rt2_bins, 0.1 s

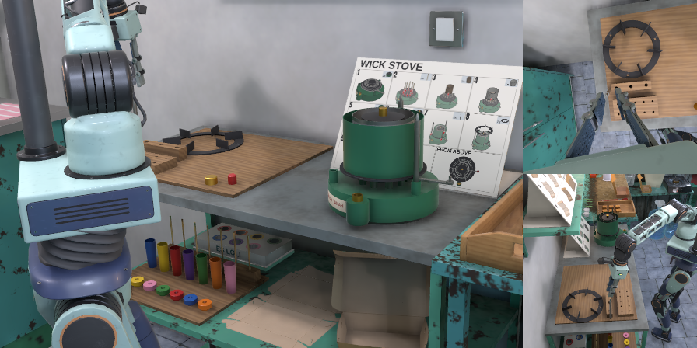R 172 710 1085, 17 17 -97, 71 -71 0, 25. Base. Camera -43 -1182 1408, 27 91 -31, 95 -30 -5

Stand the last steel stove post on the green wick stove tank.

0 127 129 128 128 128 128 208 128 128 128
